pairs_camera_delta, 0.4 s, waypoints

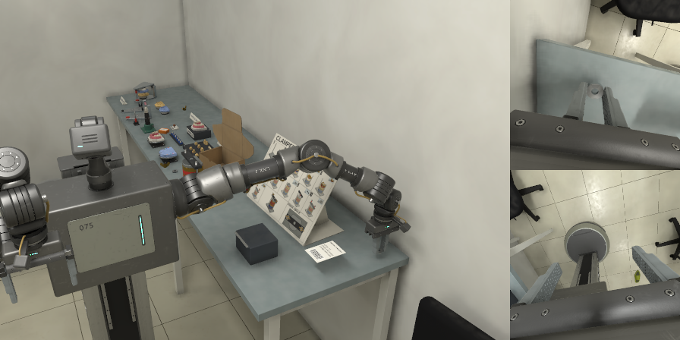R -455 253 1009, 1 89 46, -89 21 -39, 110. L 432 274 1626, 1 89 46, -89 22 -40, 25. Base. Camera 1039, -1 -89 -46

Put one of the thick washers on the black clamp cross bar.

R: position x=-1 y=+0 z=+0 rotation rx=+0.0 ry=+0.0 rz=-0.1 | L: position x=-34 y=-63 z=-73 grip=-15 | base forward=+0 left=+0 turn_left=+0.0
